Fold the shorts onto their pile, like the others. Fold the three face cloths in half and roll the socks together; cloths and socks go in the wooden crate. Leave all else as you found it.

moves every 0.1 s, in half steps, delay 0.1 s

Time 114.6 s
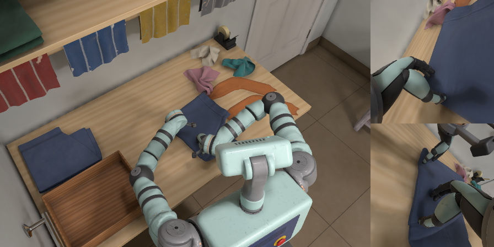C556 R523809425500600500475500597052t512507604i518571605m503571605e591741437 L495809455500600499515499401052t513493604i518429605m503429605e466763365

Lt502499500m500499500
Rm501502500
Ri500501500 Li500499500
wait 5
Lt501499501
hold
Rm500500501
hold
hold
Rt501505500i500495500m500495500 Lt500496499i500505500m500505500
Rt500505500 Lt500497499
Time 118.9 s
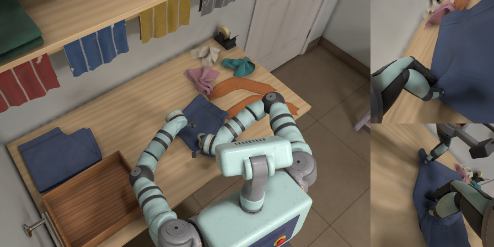C556 R523809425499600500475500597004t511534602i517550605m503551604e591741437 L495809455500600499515499401006t514484604i517466602m503464602e466764365

Rt506526486i500476489m501491497 Lt503464486i497517489m501509496
Rt506527485m501491496 Lt503463486
R503504496i499475488 Lt503462485m501509495
Rm500490496 Lt503461485
hold
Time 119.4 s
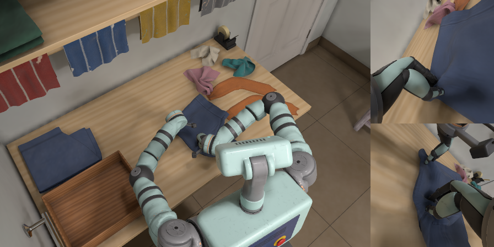C556 R523809425499600500474500597004t511534602i517550606m503550604e591741437 L495809455500600499515499401005t514483604i517466602m504465604e466764365

R504498498 L499496503t503461484
R504488500t506528485i499475488 L500486504
R508476503 L502474508
R511466503i499474488 L505464509
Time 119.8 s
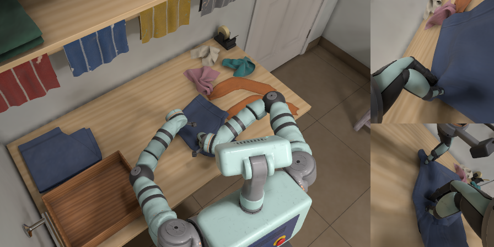C556 R524807426500600500474500597003t511534603i517550606m503550605e592740437 L495807456500600499515499401005t514482604i517466603m504464604e466763365

R511460503t506528484m501489495 L506458508
R512456505i498473487 L509454509
R513458507t506529484 L508456511
R513460507 L508458511
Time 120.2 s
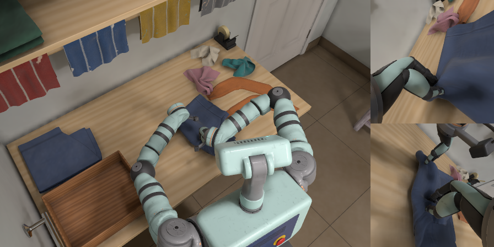C556 R526799428499600500474500597003t511534603i518549606m503550605e595734437 L497799458500600499515499401004t514482604i517466603m504465604e467759368

R513464507 L507462510
R511468503 L506466508
R509478500 L505474504m501509494
R504488498m501488495
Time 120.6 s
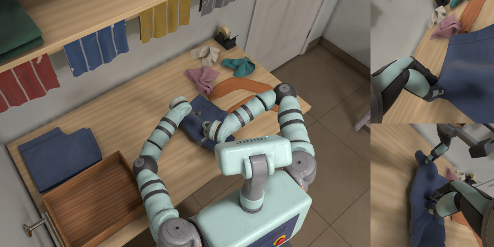C556 R528792430500600500474500597003t512534603i519549606m503550605e600729437 L499792460500600499515499401004t514482604i517466603m504465604e470755370

hold
Rt506530483
Ri497473486 L497494499
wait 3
R497482499501500497500 L498478496504498498500
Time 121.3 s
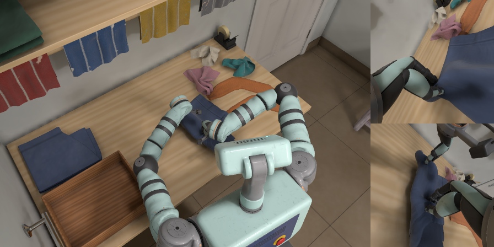C556 R528792430500600500474500597003t512534603i518549606m503550605e600728437 L500792460500600499515499401004t514482604i517465603m504465604e470754371

R496466505503498496500 L497462495505496497500
R492458506504496495500 L497456495507496496500
R489452508506494495500 L497450495506494495500
R487446509506490495500 L491444496506492495500
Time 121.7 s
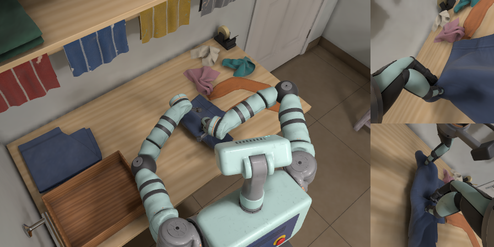C556 R527786432502600502473499596003t512533603i518548606m503550605e599724437 L499786460502600503518502402004t514481604i517465603m504464604e468753370

R486442512506488495500m501488494 L487440498506488495500
R485438515508486494500 L479436499509486495500
R482434514508484494500 L470434500509486495500
R481432515508484494500 L466432500508484494500e483468498
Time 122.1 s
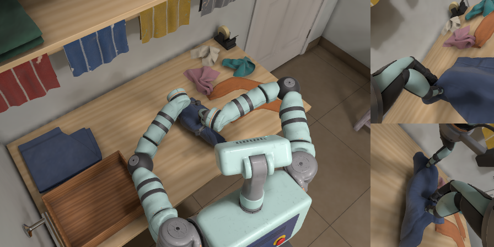C556 R524774435506600507464496593003t512533603i518548606m504550605e599718436 L496774461505600508526507404004t514481604i517464603m504465604e465748370

R479434516511484494500 L460434501508484494500e483466498
R476438519510484493500 L456438503510484493500
R474442520510484493500 L454442502510482493500
R471450522512482494500 L450450499512480494500
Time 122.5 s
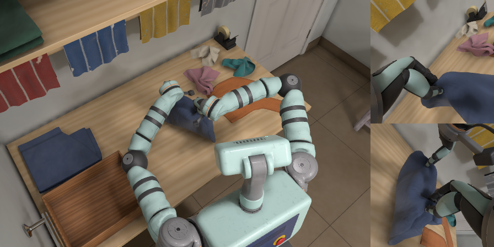C556 R519760440510598514453492588003t512533603i518548606m504550605e598712434 L488760462509598515538511408004t514481604i517464603m504464604e461742369

R466456522515478494500 L452456498515480494500
R461460520516478496500 L449460497515478494500
R457464520516478496500 L444462496515478494500
R452468521516478496500 L441466495516478496500
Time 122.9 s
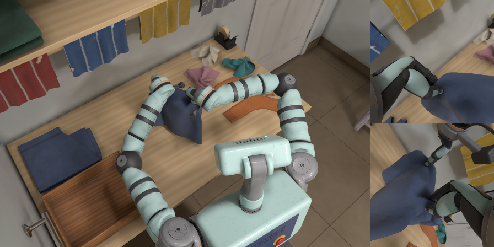C556 R512750446512596526439486578003t512533603i518548606m504550605e594711434 L477750463510596527553518417004t514481604i517464603m504464604e457739367

R449470520516478496500 L441468495516478496500
R448474518516480496500 L443472494515480494500
R448478518514482497500 L444476493513482495500
R450482517514482497500 L447482494512484496500t504463484
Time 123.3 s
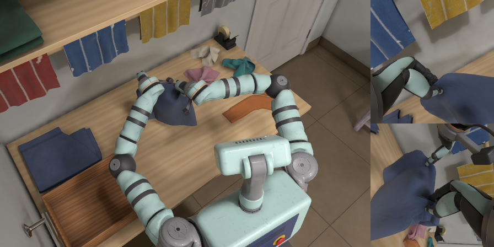C556 R501744452510592538427481566003t512534603i518548606m504550605e587713433 L463744463509592539566524429004t513481604i517464603m504464604e452738363

R454486515512484498500 L450484495512484498500
R460488514511486499500 L454486495512486498500
R465490511511488499500 L461490495510488497500
R480494506506492499500 L478494496
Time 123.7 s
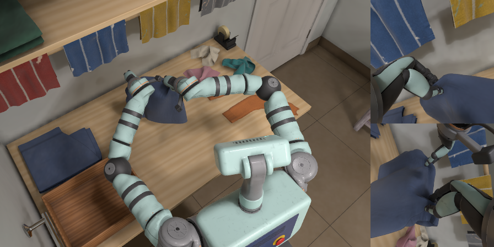C556 R490741456507588547419478555003t512534603i518548606m504550605e580715432 L452741463506587548574528439004t513481604i517464603m504464604e449739360

R496498500
hold
hold
hold
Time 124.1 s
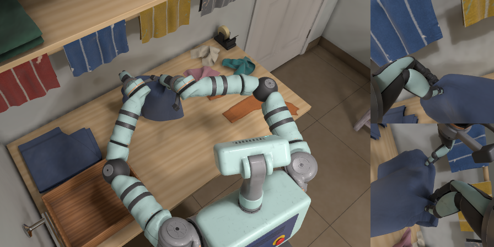C556 R487741457506587549417477551003t512534603i518548606m504550605e578715432 L448741462506586550576529442004t513481604i517464603m504464604e448739359

L503496496500498500500
hold
hold
hold
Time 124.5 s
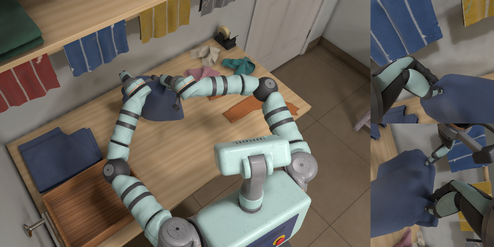C556 R487741457506587549417477551003t512534603i518548606m504550605e578715432 L449741462505587550577529443004t513481604i517464603m504464604e448739360

hold
hold
hold
hold
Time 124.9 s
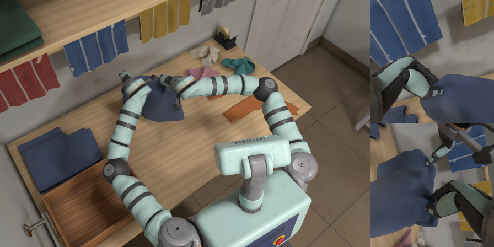C556 R487741457506587549417477551003t512534603i518548606m504550605e578715432 L449741462505587550577529443004t513481604i517464603m504464604e448739360

hold
hold
hold
hold
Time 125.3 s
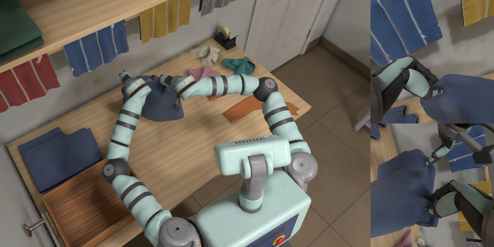C556 R487741457506587549417477551003t512534603i518548606m504550605e578715432 L449741462505587550577529443004t513481604i517464603m504464604e448739360

hold
hold
hold
hold
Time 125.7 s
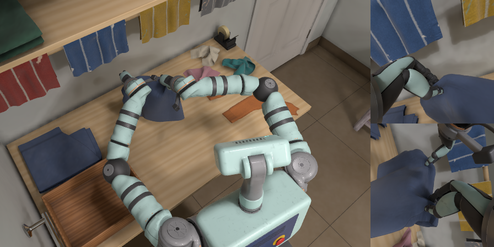C556 R487741457506587549417477551003t512534603i518548606m504550605e578715432 L449741462505587550577529443004t513481604i517464603m504464604e448739360

hold
hold
hold
hold
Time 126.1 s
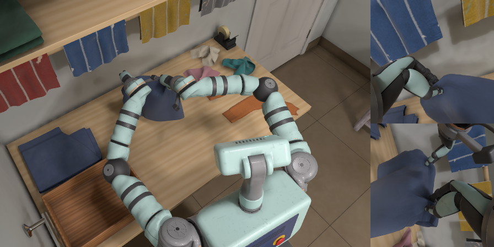C556 R487741457506587549417477551003t512534603i518548606m504550605e578715432 L449741462505587550577529443004t513481604i517464603m504464604e448739360

hold
hold
hold
hold
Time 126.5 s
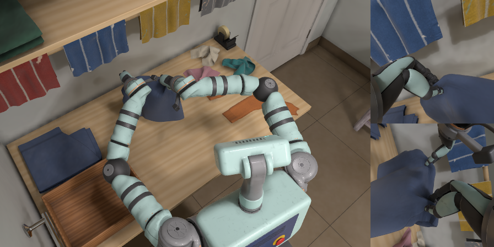C556 R487741457506587549417477551003t512534603i518548606m504550605e578715432 L449741462505587550577529443004t513481604i517464603m504464604e448739360

hold
hold
hold
hold
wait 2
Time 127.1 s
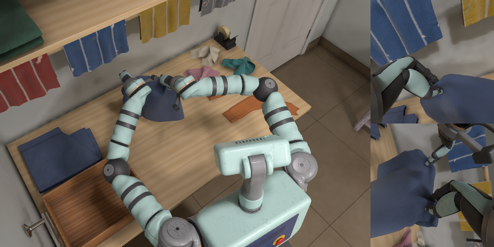C556 R487741457506587549417477551003t512534603i518548606m504550605e578715432 L449741462505587550577529443004t513481604i517464603m504464604e448739360

hold
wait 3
B502501506
B505504519
B509508534
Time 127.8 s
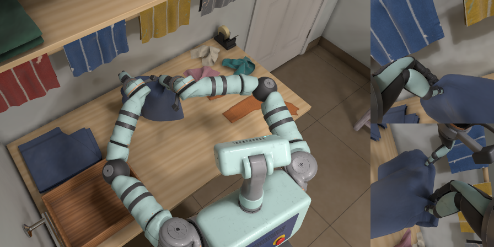C556 R485741457505587550417476550003t512534603i518548606m504550605e577715432 L447740461504587550577529444004t513481604i517464603m504464605e447739359

B512511548
R493498495 L491498496 B515513559
B516515565
B516515566
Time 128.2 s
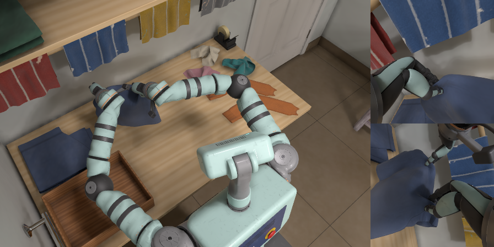C556 R455741445498587550410477536003t513534603i518549606m504550605e553716435 L416741444496587550585529457004t513481604i517464603m504464605e436739345

B515514562
B514512555
B511510543
B507506527
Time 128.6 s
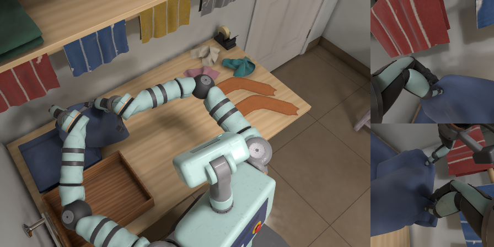C556 R424741426489587549405477519003t513534603i518549606m504549605e522715434 L387741417488586549592529473004t512481604i517465603m504463605e423739323

B502502511
hold
hold
hold
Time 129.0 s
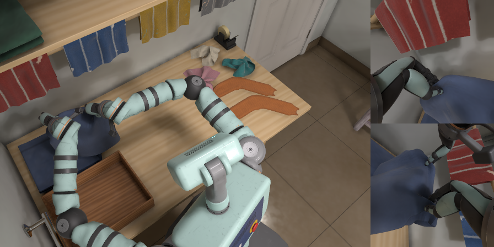C556 R420741422487587548404477516003t513534603i518549606m504549605e514715433 L383740412486586548593529476004t512481604i517465603m504463605e421739317

hold
hold
hold
hold
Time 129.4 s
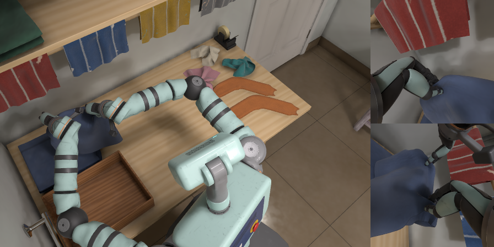C556 R420741422487587548404477516003t513534603i518549606m504549605e514715433 L382741412486587548593529476004t512481604i517465603m504463605e421739317

hold
hold
hold
hold
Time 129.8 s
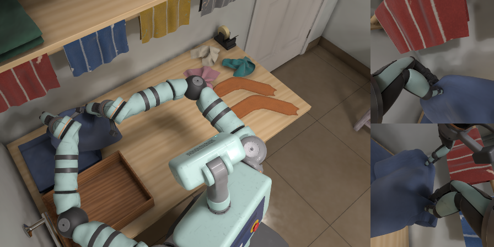C556 R420741422487587548404477516003t513534603i518549606m504549605e514715433 L383740412486586548593529476004t512481604i517465603m504463605e421739317

hold
hold
R504496498
hold
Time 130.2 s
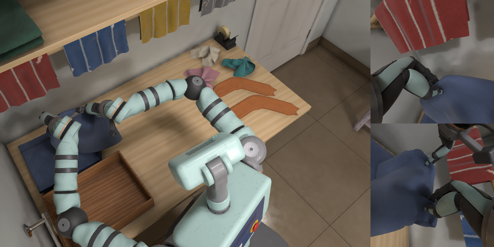C556 R420741422487587548404477516003t513534603i518549606m504549605e514715433 L382740412486587548593529476004t512481604i517465603m504463605e421739317

hold
hold
hold
hold
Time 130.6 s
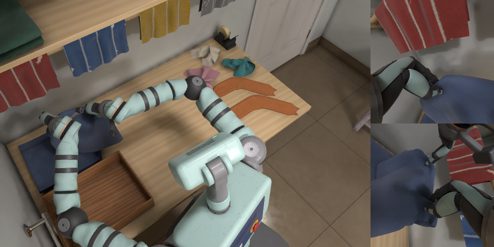C556 R420741422487587548404477516003t513534603i518549606m504549605e514715433 L382740412486587548593529476004t512481604i517465603m504463605e421739317

hold
hold
hold
hold
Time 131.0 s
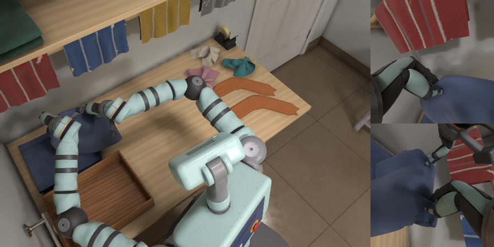C556 R420741422487587548404477516003t513534603i518549606m504549605e514715433 L382740412486586548593529476004t512481604i517465603m504463605e421739317

hold
hold
hold
hold
